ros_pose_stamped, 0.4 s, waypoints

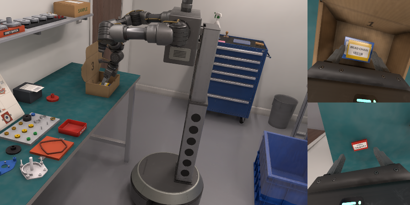R 665 -286 79, 20 6 -98, -27 96 0, 86. L 515 26 59, 37 -1 -93, -4 -100 0, 80. Base. Camera 21 1706 791, 8 -90 -44, -98 -14 11
right_pose: {position: {x: 0.6648, y: -0.2855, z: 0.0786}, orientation: {x: -0.138, y: 0.985, z: 0.017, w: 0.104}}
right_gripper: {position: 0.0862}
left_pose: {position: {x: 0.5151, y: 0.0262, z: 0.0592}, orientation: {x: 0.982, y: -0.022, z: 0.190, w: 0.003}}
left_gripper: {position: 0.0797}
base: {forward: 0.0000, left: 0.0000, turn_left: 0.000}

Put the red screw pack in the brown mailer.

right_pose: {position: {x: 0.6744, y: -0.2766, z: 0.0223}, orientation: {x: -0.138, y: 0.985, z: 0.016, w: 0.104}}
right_gripper: {position: 0.0802}
left_pose: {position: {x: 0.5118, y: 0.0485, z: 0.1148}, orientation: {x: 0.983, y: 0.065, z: 0.170, w: 0.016}}
base: {forward: -0.0001, left: 0.0000, turn_left: 0.000}
